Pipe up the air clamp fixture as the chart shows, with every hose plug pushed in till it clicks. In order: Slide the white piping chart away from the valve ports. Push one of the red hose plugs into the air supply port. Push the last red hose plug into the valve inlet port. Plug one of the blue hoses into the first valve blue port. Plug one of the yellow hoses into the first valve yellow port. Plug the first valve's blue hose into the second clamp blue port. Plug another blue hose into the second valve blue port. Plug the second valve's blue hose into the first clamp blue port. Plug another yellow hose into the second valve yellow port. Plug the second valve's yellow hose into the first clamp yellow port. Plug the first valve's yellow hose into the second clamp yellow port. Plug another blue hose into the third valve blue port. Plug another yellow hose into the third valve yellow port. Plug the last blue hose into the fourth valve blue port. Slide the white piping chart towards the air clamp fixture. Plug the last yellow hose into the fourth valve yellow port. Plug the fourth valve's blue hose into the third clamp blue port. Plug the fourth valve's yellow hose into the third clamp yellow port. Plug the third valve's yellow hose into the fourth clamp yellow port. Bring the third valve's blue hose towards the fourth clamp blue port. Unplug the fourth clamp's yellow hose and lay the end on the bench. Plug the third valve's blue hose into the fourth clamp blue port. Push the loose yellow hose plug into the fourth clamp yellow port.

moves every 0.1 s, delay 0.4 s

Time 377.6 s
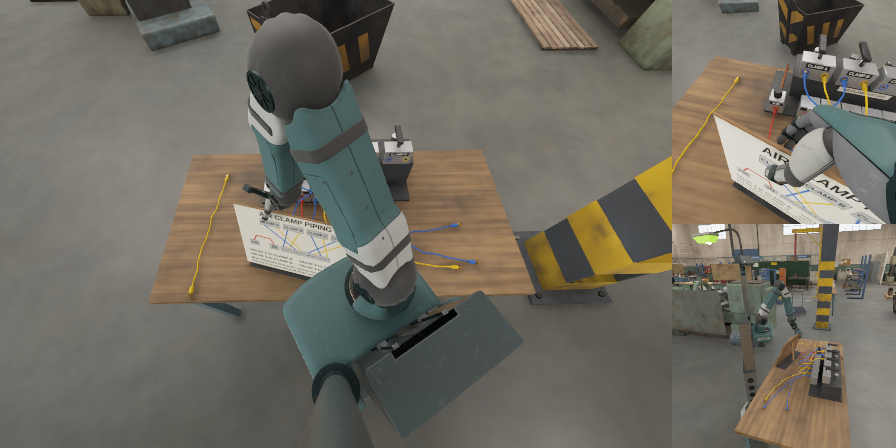C564 R444679346449581472515540590036t515522625i521572625m504572625e489542314 E470563

R500500500t500505500i500495500m500496500
Rt500504500i500495500m500496500
Rt500504500m500496500
Rt500504500i500495500m500496500
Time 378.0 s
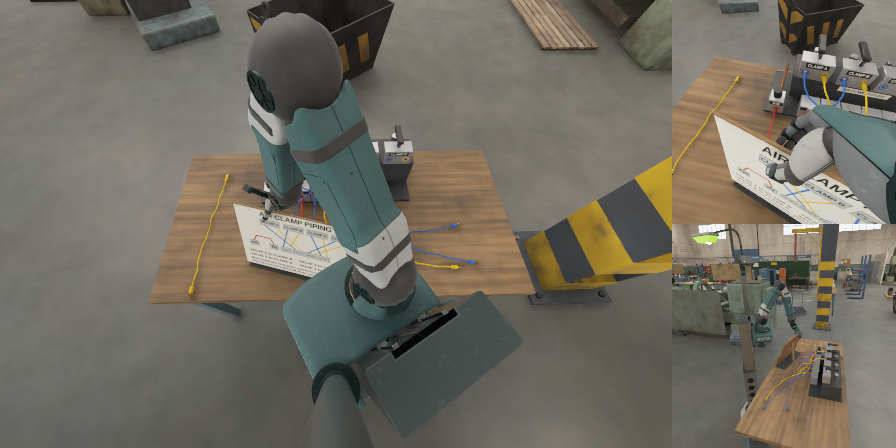C564 R444679346449581472515540590027t515526625i521568625m504569625e489542314 E470563

Rt500505500i500495500m500496500
Rt500505500i500495500m500496500
Rt500505500i500495500m500496500
Rt500505500i500495500m500496500
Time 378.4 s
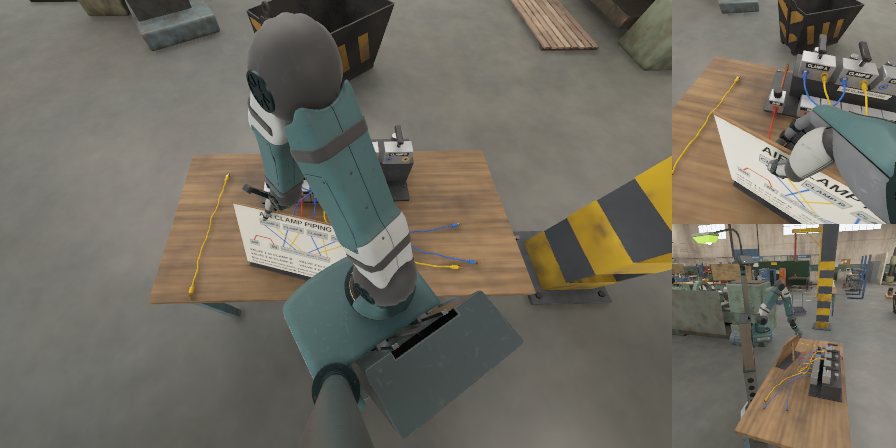C564 R444679346449581472515540590018t515531625i521563625m504565625e489542314 E470563

Rt500505500i500495500m500496500
Rt500505500i500497500m500495500
Rt500500499i500500499m500495500
Rt500500499m500495500
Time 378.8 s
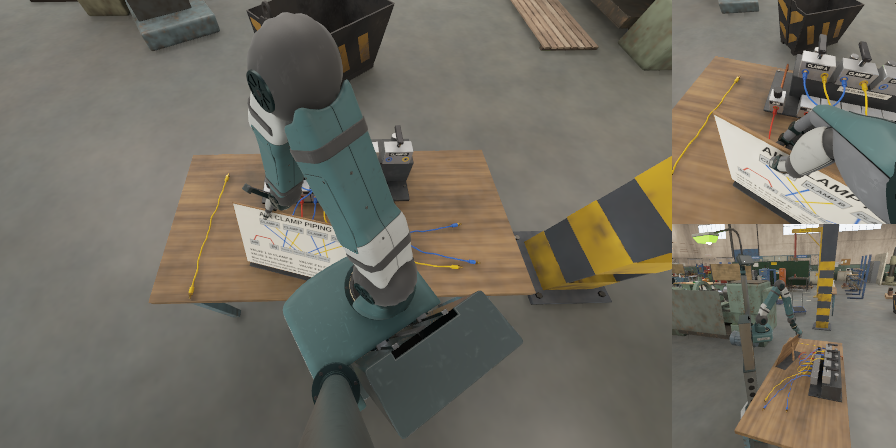C564 R444679346449581472515540590007t515536625i521557626m505560625e489542314 E470563

Rt500509497i499493498m500499499
Rt501520493i499487496m500496497
Rt503529488i498481493m500493496
Rt503530486i498480491m500491495
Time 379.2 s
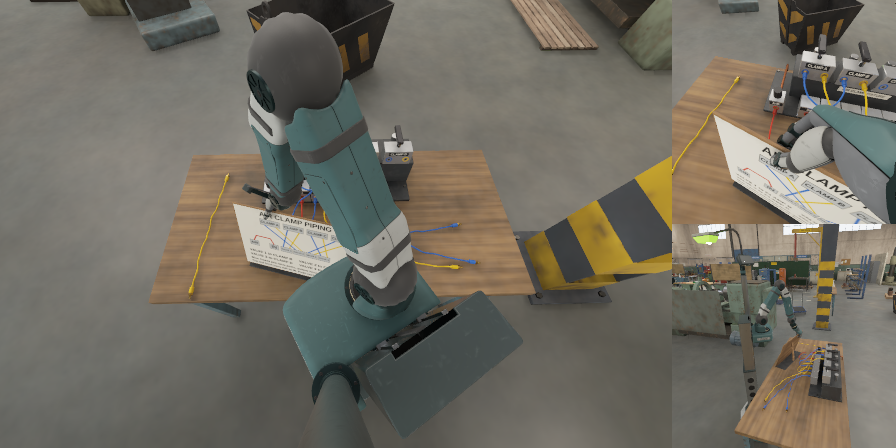C564 R444679346449581472515540590003t515538625i522556626m504555626e489542314 E470563

hold
hold
R501500502
R502500505500501500500
